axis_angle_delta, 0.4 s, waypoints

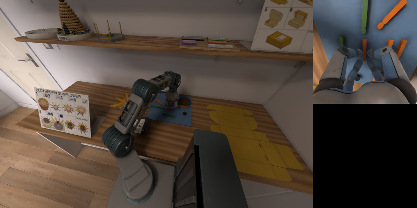R -32 -553 53, 0 0 -100, -69 -72 0, 27, tips 0 -23 157, 23 0 157, 0 23 157, -23 0 158. Base. Head -78 44. Camera -43 83 675, 15 -70 -69, -98 -21 0

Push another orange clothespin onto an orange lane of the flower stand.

position: -0.1 0.0 -1.6; rotation: 0.16 -0.69 -0.70 0.7; gripper: 1.1; thumb: 0.0 0.8 0.0; index: -0.7 0.0 0.0; middle: 0.0 -0.9 0.0; ring: 0.9 0.0 0.0
base: 0.0 0.0 0.0
head: 0.1 0.0
